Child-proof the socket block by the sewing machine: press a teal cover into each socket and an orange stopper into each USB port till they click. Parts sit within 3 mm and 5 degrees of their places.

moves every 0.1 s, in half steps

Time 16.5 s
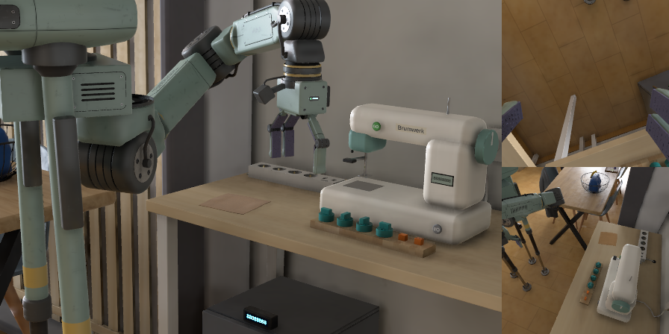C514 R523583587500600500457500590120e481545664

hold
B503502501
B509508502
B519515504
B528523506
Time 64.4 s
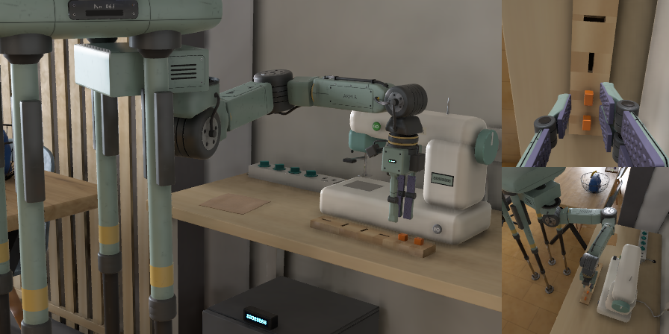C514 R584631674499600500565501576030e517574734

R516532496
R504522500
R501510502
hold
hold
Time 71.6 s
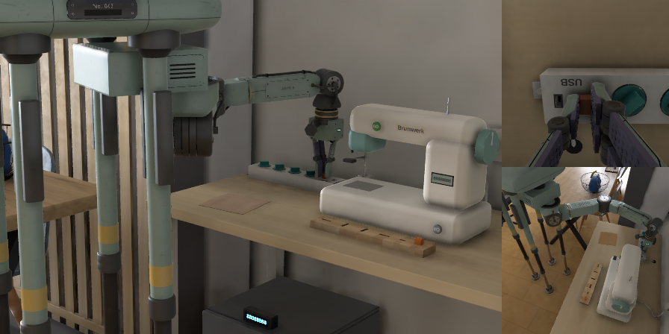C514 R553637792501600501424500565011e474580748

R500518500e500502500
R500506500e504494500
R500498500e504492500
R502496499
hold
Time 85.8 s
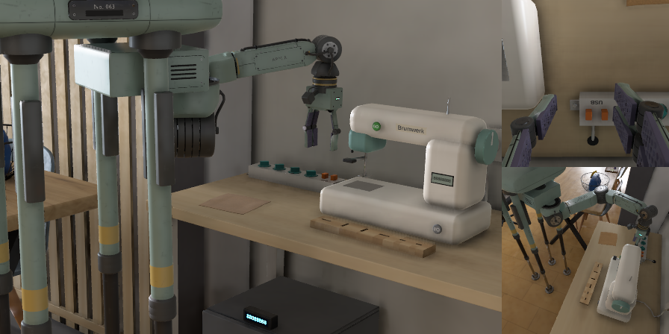C514 R549613773500600500424500565060e464567747

done
